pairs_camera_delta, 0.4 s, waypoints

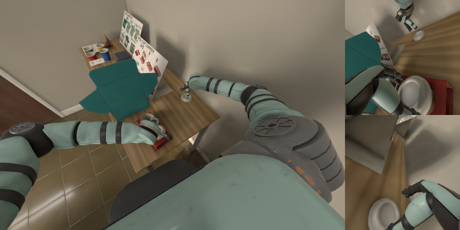R 102 -165 826, -2 55 83, -12 -83 55, 81, tips 13 -8 104, 17 85 106, 3 86 105. L -83 77 597, -2 56 83, 7 83 -55, 70, tips 12 4 104, 19 -79 105, 4 -78 105. Base. Head -28 54. Camera 1456, 2 -56 -83

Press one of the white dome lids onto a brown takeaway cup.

R: position x=+0 y=+0 z=+0 grip=-1 thumb thumb_x=+0 thumb_y=+0 thumb_z=+1 index index_x=+0 index_y=+2 index_z=-1 middle middle_x=+0 middle_y=-1 middle_z=+0 | L: position x=+0 y=+0 z=+3 rotation rx=+0.4 ry=+0.4 rz=-0.3 grip=-11 thumb thumb_x=+1 thumb_y=-10 thumb_z=+1 index index_x=-1 index_y=+4 index_z=+1 middle middle_x=+0 middle_y=+1 middle_z=+1 | base forward=+0 left=+0 turn_left=+0.0 | head pan=+0.1 tilt=+0.0
